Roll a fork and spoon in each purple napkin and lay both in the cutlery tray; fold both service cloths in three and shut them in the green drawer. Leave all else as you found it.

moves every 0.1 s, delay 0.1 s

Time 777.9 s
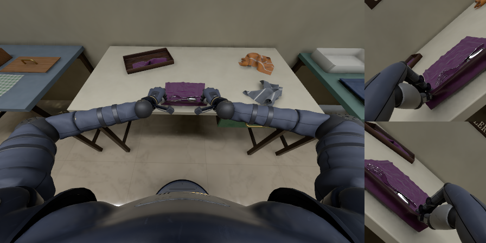C557 R532623369493592539482461590000t516542625i526548625m506551627r490543556l478542551e613573295 L477623370508592538480539410000t514458625i524451625m506451626r490457556l478458551e394578298 E500557

R500496509492500499500 L500496509
L499499502498500500500
hold
hold
hold
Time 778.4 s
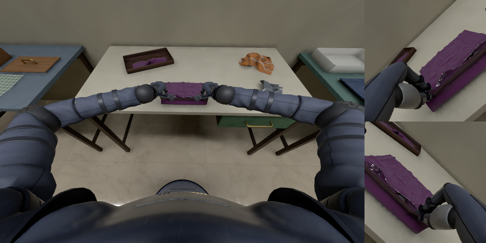C557 R532621373495596526481474595000t515543625i526548625m506551627r490543556l478542551e611568300 L477621374506597525479526406000t514458625i524451625m506451626r490457556l478458551e396573303 E500557

hold
hold
hold
hold
hold
hold
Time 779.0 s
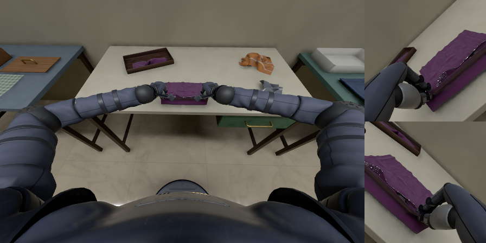C557 R532621373495596526481473595000t516543625i526548625m506551627r490543556l478542551e611568300 L477622374506597526479526406000t514458625i524451625m506451626r490457556l478458551e396573302 E500557

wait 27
R500501505495500499500 L500500505496500501500
R500502510491500498500 L500501510491500502500
R500501513491500498500 L500501512490500502500
R500501512491500498500 L500501512490500502500
R500501511490500497500 L501501512491500502500
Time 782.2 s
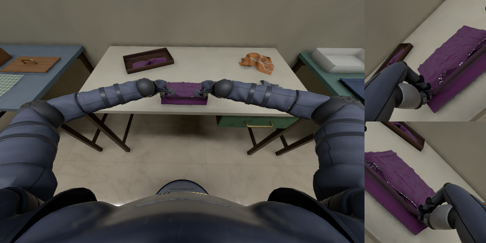C557 R532622376497599516481484597000t516543625i526548625m506551627r490543556l478542551e607565303 L477622377504599516479516404000t514458625i524451625m506451626r490457556l478458551e399571306 E500557

R499501510491500498500 L501500511492501502500
R499501506495500499500 L500500506494501502500
L500499502498500501500
R501499500
R501499499500500500500
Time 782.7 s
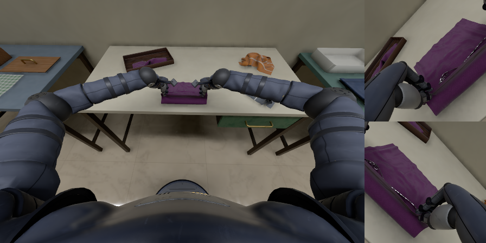C557 R532623379499600504481496598000t515543625i526548625m506551627r490543556l478542551e603562307 L477623381500600503478503403000t514458625i524451625m506451626r490457556l478458551e405568310 E500557

hold
R500500500
hold
hold
hold
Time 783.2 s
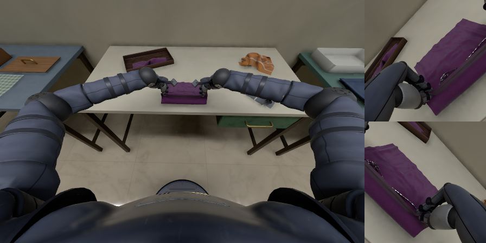C557 R532623379499600504481496598000t515543625i526548625m506551627r490543556l478542551e603562307 L477622381500600504478504403000t514458625i524451625m506451626r490457556l478458551e405568310 E500557

hold
R500500499 L500500499
R500500498 L500500497 B502500500
R501500496 L499500496 B504500500
R501500496 L499501496 B505500500
R500500495 L500501494 B506500500
R500500493 L500500492 B507500500
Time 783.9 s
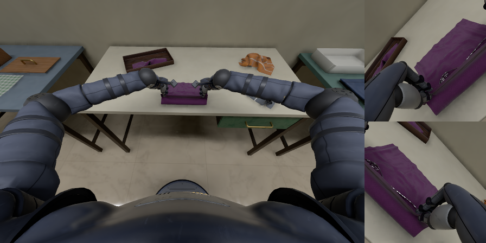C557 R532623378499600504481496598000t515543625i526548625m506551627r490543556l478542551e603563307 L477623379500600504478504402000t514458625i524451625m506451626r490457556l478458551e404568310 E500557

R500500491 L500499491 B508500500
R500500490 L500500490 B509500500
R500500489 L499500490e494497497 B511500500
R501500488 L499500489 B512500501
R501501487e505497497 L500500488 B512500501
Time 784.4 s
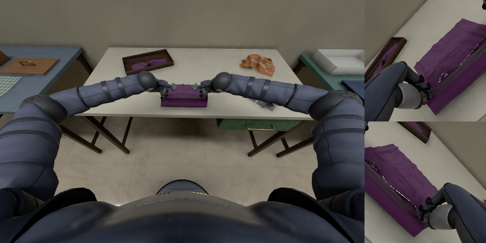C557 R532623373499600504481496598000t515543625i526548625m506551627r490543556l478542551e606563305 L477623374500600504478504403000t514458625i524451625m506451626r490457556l478458551e401568308 E500557

R500500487 L500501486 B513500500
R500499486 L500499485 B514500500
R500500485 L500499485 B515500500
R501501484 L500500485 B515500500
R500500484 L499500484 B516500500
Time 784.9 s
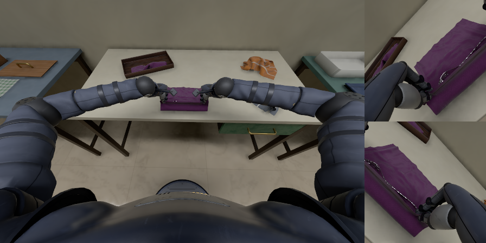C557 R532623365499600504481496598000t515543625i526548625m506551627r490543556l478542551e609563303 L477622367501600504478504403000t514458625i524451625m506451626r490457556l478458551e398568306 E500557

R500500484 L499500484 B516500500
R500500483 L500500484 B516500501
R500500483 L500500483 B516500501
R501500483 L500500483e494498496 B517500500
R501500484 L499500483 B517500500
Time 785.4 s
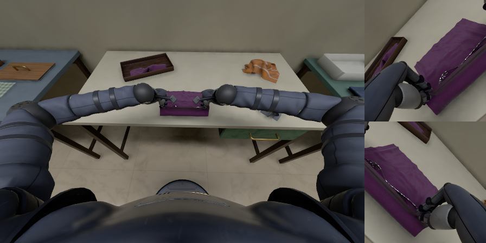C557 R532623356499600504481496598000t515543625i526548625m506551627r490543556l478542551e612564300 L477622357501600504478504403000t514458625i524451625m506451626r490457556l478458551e395570303 E500557

R500500484 L500500484 B516500500
R500500484e504498497 L500500484 B515500500
R500500484 L499500484 B515500500
R500500485 L499500485 B515500500
R500501485 L500500486 B514500500
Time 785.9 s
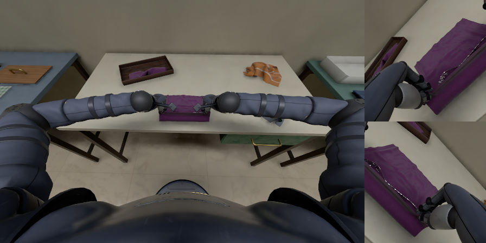C557 R532622347499600504481496598000t515543625i526548625m506551627r490543556l478542551e614564298 L477622348501600504478504403000t514458625i524451625m506451626r490457556l478458551e393570301 E500557

R501500486 L500500486 B513500501
R501500487 L500500487 B513500501
R500500488 L499500488 B512500500
R500500489 L499500489 B511500500
R500500490 L500500490 B510500500
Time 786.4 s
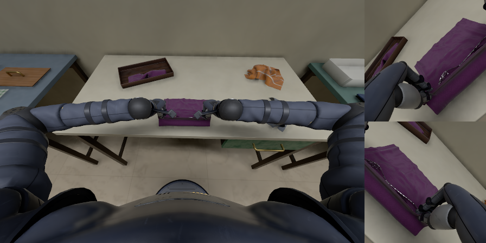C557 R532623340499600504481496598000t515543625i526548625m506551627r490543556l478542551e616565296 L477622341501600504478504403000t514458625i524451625m506451626r490457556l478458551e391571299 E500557

R500500491 L500500491 B508500500
R501500492 L500500493 B507500500
R500499493 L500499493 B506500500
R500500495 L499499495 B505500500
R500500497 L499500497e499497500 B504500500
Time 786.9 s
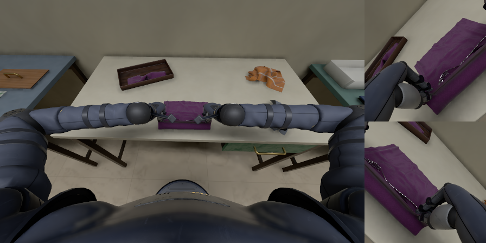C557 R532623335499600504481496598000t515543625i526548625m506551627r490543556l478542551e617566295 L477622336501600504478504403000t514458625i524451625m506451626r490457556l478458551e391572298 E500557

L500500498
R501500499
L500500498
R500499499
hold
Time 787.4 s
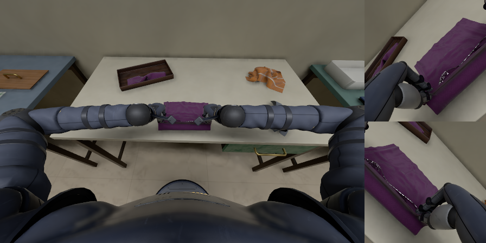C557 R532623334499600504481496598000t515543625i526548625m506551627r490543556l478542551e617566294 L477623335501600504478504403000t514458625i524451625m506451626r490457556l478458551e391571298 E500557

hold
R500500500 L500500500
R500500500 L500500501
R501502506495500499500 L500501506495500501500
R501504513490500498500 L501503513490500502500
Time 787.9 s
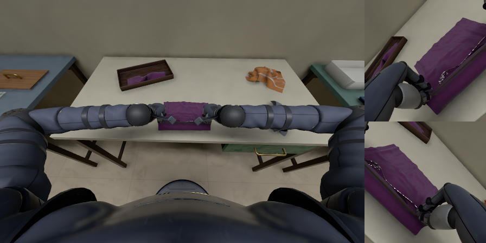C557 R532623334499600503481497598000t515543625i526548625m506551627r490543556l478542551e617566295 L477623336500600502478502402000t514458625i524451625m506451626r490457556l478458551e391571298 E500557

R501505517487500497500 L501505517488500503500
R501505516487500497500 L501505517487500503500
R501505514487500498500 L501505514487500502500i495515493
R501505511488500498500 L501505511488501502500
R500506510489500497500 L500506510489501502500
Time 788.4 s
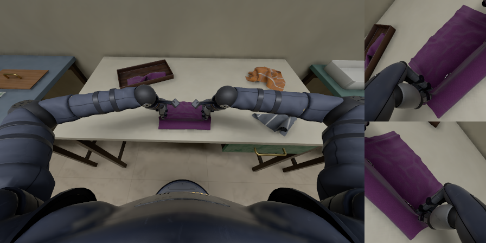C557 R532626341504598479481522596000t515543625i526548625m506552627r490543556l478542551e612563300 L477626343495598479479479405000t515457625i525451625m506451626r490457556l478458551e396569304 E500557

R500507509490500497500 L500506509490500502500
R500507508491500498500 L500507508491500502500
R500507507492500499500 L500508507492500502500
R500508505492500498500 L500509506492500502500
R501509504492500498500e489499508 L500508505492500502500e511499507
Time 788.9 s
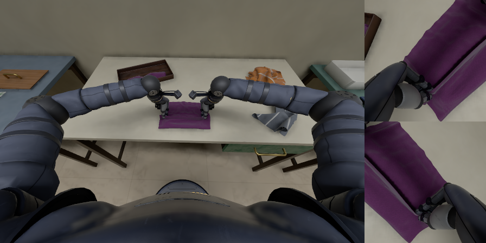C557 R532629345507592461482539590000t515543625i526548625m506552627r490543556l478542551e606563305 L478629347491592462479461410000t515457624i525451625m506451626r490457556l478458551e403569308 E500557

R500506503495500499500 L500505502495500501500
R500501501498500500500 L499502501498500501500
hold
hold
R501500500
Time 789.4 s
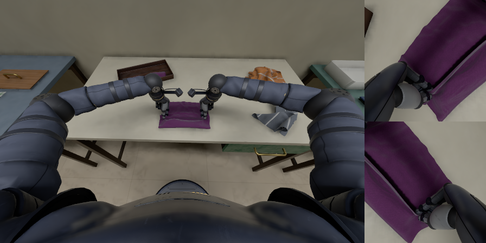C557 R532631346508589455483546587000t515543625i527548625m506552627r490543556l478542551e602563307 L478631347490589455480454413000t515457624i525451625m506451626r490457556l478458551e406569310 E500557

hold
hold
Li494514494m499515491
Rt502521490i494492496m499489492r500499502l500500501 Lt503479490i496509496m500509493r500501502l500501501
Rt501504497i497503500m500500497r500498506l501497503 L500500500t501496497i499498499m500497497r500504504l500501503
R500500501t500490500i499512501m500509499r500498505l501498507 Lt500509500i500490501m499487500r500502508l501503506
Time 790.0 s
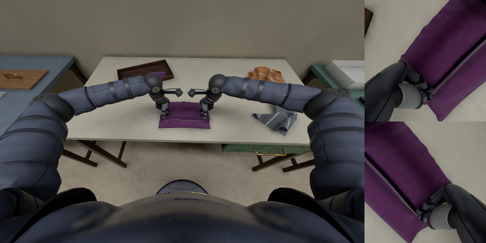C557 R532631346508589455483545587000t515544624i526549625m506552627r490543556l478542551e603563307 L478631347490589456480454413000t515457624i525451625m507451626r490457556l478458551e406569310 E500557

Rt500486500i500514501m500510499r500499507l500499504 Lt499512501i499487500m498488500r500501505l501501505
R500500500t500486501i499512500m500509500l500500503 Lt499513501i499487499m499490500r500500503
Rt500494500i499504499m500503500r500499503l500500502 Lt500506500i499495499m500497499r500500502l500500502
Rt500499500r500500502 Lt500501500m500499500r500500502
Ri500498500l501500502 L500500500r500500502l500500502
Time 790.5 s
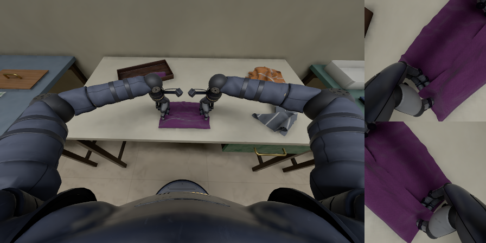C557 R532631346509589455483545587018t515530624i524564626m506563625r490540565l478539558e603563307 L477631347490589456480454413018t515470624i524436625m506437625r490460564l479460557e406569310 E500557

R500500501i500499500 L500500501m500501500
R500500502 L500501502m500501500r500500501
R499501502 L500501503
R499501503t500497500i500503500m500503500 L500501503t500503500i500498501m500497501
R500501506502500500500 L500501506502500499500
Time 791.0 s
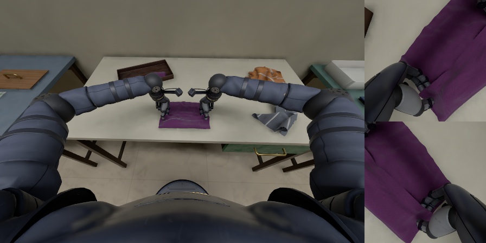C557 R532632347508589455483545587016t515531624i524562625m506562625r490540566l479539559e602563307 L477632348490589456480454413016t515469625i524437625m506438625r490460566l478460559e406569311 E500557

R500501509504500501500 L500501509504500499500i500498500m500497500
R500501510506500501500 L500501510506500499500
R501500509506500501500t500503500i500497500m500497500 L500500509506500499500t500501500i500498500m500498500
R501495505506498501500t500506499i500497499m500497499r500500499 L499495505505501498500t500501500m500499500
R500488501507496502500t500502500i500498500m500498500 L498489501505502498500
